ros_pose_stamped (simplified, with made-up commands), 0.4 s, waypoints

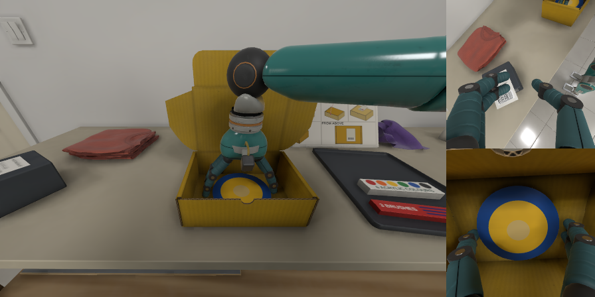R 459 -39 818, 0 1 -100, -1 100 1, 126, tips 0 -78 144, 12 77 145, -12 77 145. L 360 435 999, 50 -41 -77, -80 -55 -23, 36, tips 0 27 146, 12 -26 146, -12 -25 146. Base. Head 0 28. Camera 199 0 1059, 88 0 -47, 0 -100 0
right_pose: {position: {x: 0.4587, y: -0.0386, z: 0.8178}, orientation: {x: -0.004, y: 1.000, z: 0.007, w: 0.000}}
right_gripper: {position: 0.1261}
right_thumb: {thumb_x: 0.0000, thumb_y: -0.0782, thumb_z: 0.1438}
right_index: {index_x: 0.0115, index_y: 0.0769, index_z: 0.1451}
right_middle: {middle_x: -0.0115, middle_y: 0.0767, middle_z: 0.1451}
left_pose: {position: {x: 0.3605, y: 0.4354, z: 0.9992}, orientation: {x: 0.813, y: -0.471, z: 0.338, w: 0.057}}
left_gripper: {position: 0.0356}
left_thumb: {thumb_x: 0.0000, thumb_y: 0.0272, thumb_z: 0.1456}
left_index: {index_x: 0.0115, index_y: -0.0257, index_z: 0.1462}
left_middle: {middle_x: -0.0115, middle_y: -0.0252, middle_z: 0.1461}
base: {forward: 0.0000, left: 0.0000, turn_left: 0.000}
head: {pan: -0.001, tilt: 0.487}

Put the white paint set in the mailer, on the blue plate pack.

right_pose: {position: {x: 0.4587, y: -0.0387, z: 0.8293}, orientation: {x: 0.000, y: 1.000, z: 0.007, w: 0.002}}
right_thumb: {thumb_x: 0.0000, thumb_y: -0.0795, thumb_z: 0.1429}
right_index: {index_x: 0.0115, index_y: 0.0763, index_z: 0.1458}
right_middle: {middle_x: -0.0115, middle_y: 0.0762, middle_z: 0.1457}
left_pose: {position: {x: 0.3615, y: 0.4352, z: 0.9988}, orientation: {x: 0.813, y: -0.471, z: 0.338, w: 0.057}}
left_gripper: {position: 0.0360}
left_thumb: {thumb_x: 0.0000, thumb_y: 0.0275, thumb_z: 0.1451}
left_index: {index_x: 0.0115, index_y: -0.0258, index_z: 0.1460}
left_middle: {middle_x: -0.0115, middle_y: -0.0256, middle_z: 0.1462}
base: {forward: -0.0003, left: 0.0001, turn_left: 0.000}
head: {pan: -0.013, tilt: 0.481}
